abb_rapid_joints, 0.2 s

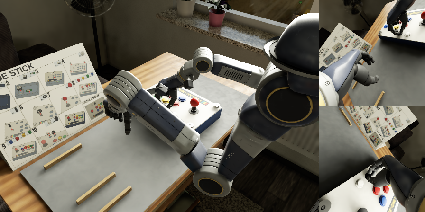R joints 0 25 -36 84 11 -68 8, 487 23 83, 1 1 -100, 87 49 1, 4, tips 15 37 124, 23 56 125, 6 56 124, -10 40 66, -21 39 59. L joints 14 21 7 102 25 -98 -41, 451 251 161, 0 0 -100, -87 49 0, 45, tips 15 -16 124, 24 -77 125, 6 -77 125, -10 -40 65, -22 -39 59. Torso joints 684. Base. Camera -35 630 715, 53 -58 -62, -73 -68 2
T_ROB_R: MoveAbsJ [0.2,25.0,-35.8,83.6,10.7,-67.5,8.0], vmax, fine, tool0;
T_ROB_R: g_MoveTo 4.1;
T_ROB_R: Set_thumb [15.2,37.1,123.7];
T_ROB_R: Set_index [23.5,56.1,124.8];
T_ROB_R: Set_middle [6.2,56.4,124.1];
T_ROB_R: Set_ring [-10.1,40.2,65.5];
T_ROB_R: Set_little [-21.2,39.1,59.2];
T_ROB_L: MoveAbsJ [14.1,20.6,6.7,102.4,25.2,-98.2,-40.9], vmax, fine, tool0;
T_ROB_L: g_MoveTo 45.2;
T_ROB_L: Set_thumb [15.3,-16.4,124.4];
T_ROB_L: Set_index [23.9,-76.6,125.3];
T_ROB_L: Set_middle [6.2,-76.6,125.1];
T_ROB_L: Set_ring [-10.2,-40.3,65.5];
T_ROB_L: Set_little [-21.6,-38.9,59.3];
Set_torso [683.8];
Set_base [0.0,0.0,0.0];

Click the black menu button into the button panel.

T_ROB_R: MoveAbsJ [0.3,24.5,-35.8,82.5,10.6,-66.4,7.8], vmax, fine, tool0;
T_ROB_R: g_MoveTo 0.0;
T_ROB_R: Set_thumb [16.2,44.1,121.7];
T_ROB_R: Set_index [22.5,53.1,123.8];
T_ROB_R: Set_middle [6.2,53.4,123.1];
T_ROB_R: Set_ring [-10.1,40.2,62.5];
T_ROB_R: Set_little [-21.2,39.1,57.2];
T_ROB_L: MoveAbsJ [14.1,20.7,6.7,102.2,25.1,-98.2,-40.9], vmax, fine, tool0;
T_ROB_L: g_MoveTo 44.8;
T_ROB_L: Set_thumb [15.3,-16.5,124.4];
T_ROB_L: Set_index [23.7,-77.0,125.2];
T_ROB_L: Set_ring [-10.0,-40.3,65.4];
T_ROB_L: Set_little [-21.3,-38.9,59.1];
Set_base [-0.1,-0.1,0.0];
